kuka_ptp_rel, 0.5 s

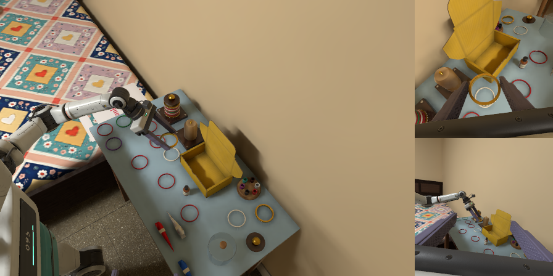R joints 24 26 25 129 -76 88 -20, 394 -165 1126, 36 93 -7, 93 -36 0, 128. L joints 31 59 -15 98 -105 70 -13, 577 359 892, 58 -33 -74, -49 -87 0, 75. Torso joints 292. Base. Camera 438 -319 1871, 24 53 -81, 94 -32 7

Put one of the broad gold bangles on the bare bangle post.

L: PTP_REL {A1 18.42, A2 -9.41, A3 -7.62, A4 -21.95, A5 -10.48, A6 1.74, A7 0.90}
L: GRIP(72.0)
